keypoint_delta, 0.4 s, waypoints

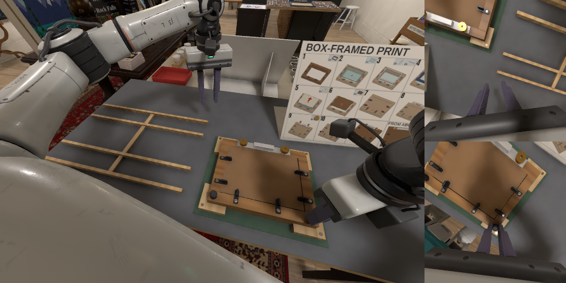R 230 363 91, 0 100 0, 97 0 24, 17. L -11 329 473, 0 100 0, -97 0 -22, 36. Base. Camera 421, 0 77 64, 100 0 0

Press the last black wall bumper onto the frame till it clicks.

R500508500516500507484500493 L501500501 B500500500
